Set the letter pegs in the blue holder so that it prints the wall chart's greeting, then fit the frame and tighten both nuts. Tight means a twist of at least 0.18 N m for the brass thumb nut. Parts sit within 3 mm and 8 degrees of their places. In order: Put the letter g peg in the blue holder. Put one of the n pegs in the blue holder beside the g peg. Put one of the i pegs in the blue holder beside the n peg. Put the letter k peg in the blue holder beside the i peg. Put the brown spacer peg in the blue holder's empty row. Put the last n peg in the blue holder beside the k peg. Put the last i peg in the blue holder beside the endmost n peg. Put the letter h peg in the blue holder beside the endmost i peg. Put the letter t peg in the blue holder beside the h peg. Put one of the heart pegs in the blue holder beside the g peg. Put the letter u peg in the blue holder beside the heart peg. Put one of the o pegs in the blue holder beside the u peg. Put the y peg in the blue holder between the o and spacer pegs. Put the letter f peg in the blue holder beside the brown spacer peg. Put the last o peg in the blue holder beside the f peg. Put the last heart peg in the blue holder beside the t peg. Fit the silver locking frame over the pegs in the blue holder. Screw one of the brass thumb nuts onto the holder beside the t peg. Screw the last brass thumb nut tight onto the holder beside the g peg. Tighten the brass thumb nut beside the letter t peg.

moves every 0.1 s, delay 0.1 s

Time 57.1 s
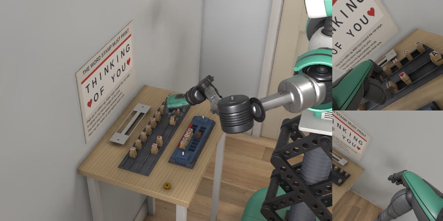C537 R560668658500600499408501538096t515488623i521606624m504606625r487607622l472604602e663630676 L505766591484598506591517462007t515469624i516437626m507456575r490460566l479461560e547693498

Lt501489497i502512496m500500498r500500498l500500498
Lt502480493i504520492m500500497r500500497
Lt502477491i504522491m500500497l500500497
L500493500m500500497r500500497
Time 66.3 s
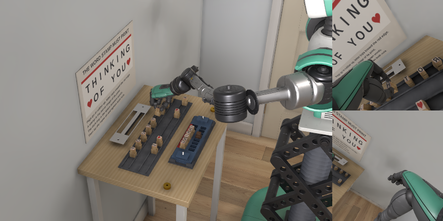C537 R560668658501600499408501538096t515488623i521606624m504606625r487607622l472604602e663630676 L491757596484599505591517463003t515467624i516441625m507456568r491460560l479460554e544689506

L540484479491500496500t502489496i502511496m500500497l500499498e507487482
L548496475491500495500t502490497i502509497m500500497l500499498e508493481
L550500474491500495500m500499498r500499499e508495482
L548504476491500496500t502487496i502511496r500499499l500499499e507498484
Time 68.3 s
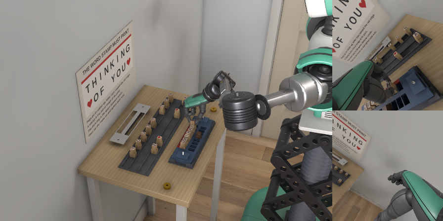C537 R560668658500600499408501538096t515488623i521606624m504606625r487607622l472604602e663630676 L524762579493599492592503462004t515467624i516441625m507455562r490457556l478458551e551688492

L502508492514500503500t501493498i501506498m500500501r500501500
L502505495510500502500t501495499i501505499m500500502r500501501l501501501
L501502498t500496499i500504499m500500503r500501502l501501502
Lm499501503r500501503
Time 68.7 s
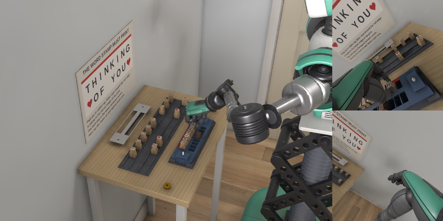C537 R560668657500600499408501538096t515488623i521606624m504606625r487607622l472604602e663630676 L524764577491599505592511463004t516467624i516440626m507455564r490458557l478459552e555690485

Lt500497500i500504499m499501503l500501502
Lt500498500i500503499m500501503r500501503l500501502
Lt500499500i500501500m500500501r500500501l500500501
Lt500500499i500501500m500499499r500499499l500499499
Lt500501500i500499500m500500498r500500498
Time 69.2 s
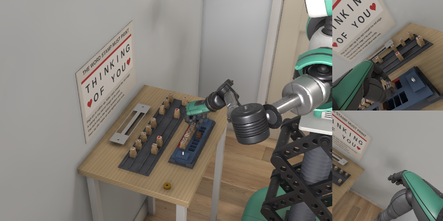C537 R560668658500600499408501538096t515488623i521606624m504606625r487607622l472604602e663630676 L524764577491599505592511463005t515468625i515439626m506456567r490459560l478460554e555690484

Lt500502500i500499500m500500498r500500498
Lt500502500i500498500m500500499
Lt500503500i499497500
Lt500501500i499496500m500500502r500500502l500500501
Lm500499504r500500503l501502503
Lm500500504r500500504l500501503
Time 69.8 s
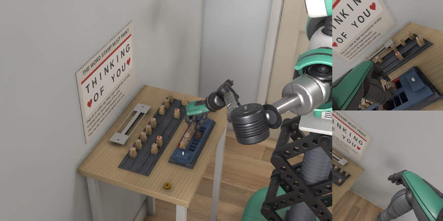C537 R560668658501600499408501538096t515488623i521606624m504606625r487607622l472604602e663630676 L524764577491599505592511463010t515471624i515436626m506456566r490458558l478459553e555690484

Li500500499m500499504r499500504
L500494500m500500502r499500502l500500502
L500485500m500500502r500500502
L498480502m500500502r500500502l500500502
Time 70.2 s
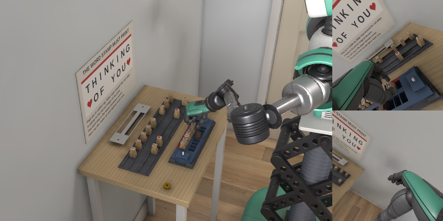C537 R560668658501600499408501538096t515488623i521606624m504606625r487607622l472604602e663630676 L524764577491599505592511463011t515471624i515435625m507455570r490458563l478460556e555690484

L494480506
L485486516500500501500m499500502r500501501l500500502e489492515
L473493527500500502500r500501501e481493529
L464499536500500502500
